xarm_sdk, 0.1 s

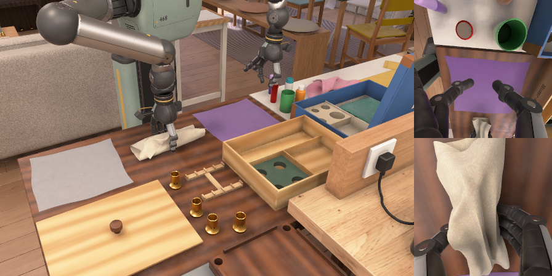R 362 -257 817, -1 1 -100, -96 27 1, 61, tips 0 -47 145, 23 29 146, 0 32 147, -23 34 147. L 452 160 925, -2 -9 -100, 97 -26 0, 30, tips 0 25 144, 23 -102 129, 0 -23 147, -23 -102 129. Base. Camera 1177 -901 1505, -58 60 -55, 72 70 0
right.set_servo_cartesian([361.6, -257.0, 817.4, 179.2, 0.2, -105.9])
right.set_gripper_position(409)
right.move_thumb(0.0, -46.8, 144.8)
right.move_index(23.0, 29.2, 146.4)
right.move_middle(0.0, 31.5, 146.6)
right.move_ring(-23.0, 33.9, 146.7)
left.set_servo_cartesian([451.6, 159.7, 925.3, 180.0, 5.3, 75.0])
left.set_gripper_position(204)
left.move_thumb(0.0, 25.0, 144.4)
left.move_index(23.0, -102.4, 129.5)
left.move_middle(0.0, -22.9, 146.6)
left.move_ring(-23.0, -102.5, 129.3)
base.move(0.0, 0.0, 0.0)

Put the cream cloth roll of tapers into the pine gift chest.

right.set_servo_cartesian([362.5, -257.3, 817.6, 179.6, 0.2, -106.0])
right.set_gripper_position(303)
right.move_thumb(0.0, -18.4, 140.8)
right.move_index(23.0, 15.2, 143.4)
right.move_middle(0.0, 16.5, 143.6)
right.move_ring(-23.0, 18.9, 143.7)
left.set_servo_cartesian([451.7, 159.6, 925.4, 180.0, 5.4, 75.0])
left.move_thumb(0.0, 25.1, 144.4)
left.move_index(23.0, -102.6, 129.5)
left.move_middle(0.0, -23.1, 146.5)
left.move_ring(-23.0, -102.4, 129.4)
base.move(-0.1, -0.1, 0.0)
